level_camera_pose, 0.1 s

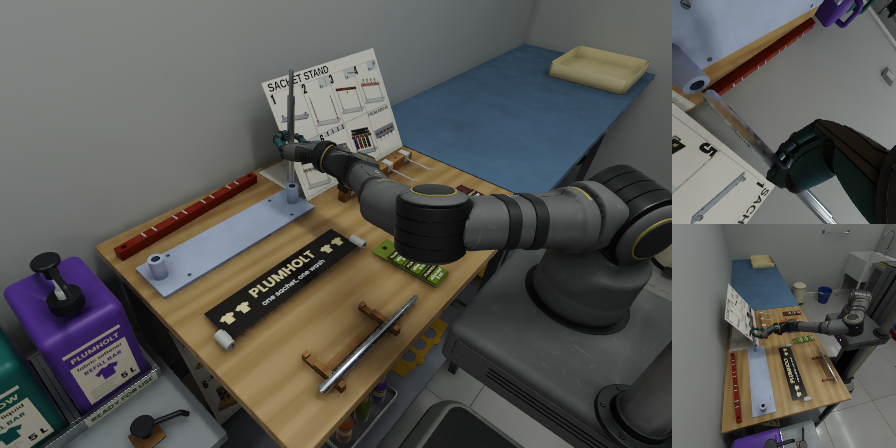R -82 440 848, -23 0 97, -97 0 -23, 11, tips 13 27 104, 18 50 105, 3 50 105. Base. Camera 628, 3 63 78, 100 -4 0
R479610462477500597403500477011t500500500i500500500m500500500 B500500500

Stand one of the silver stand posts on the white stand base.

R479613463477502597403502477000t501510497i499494498m500497499
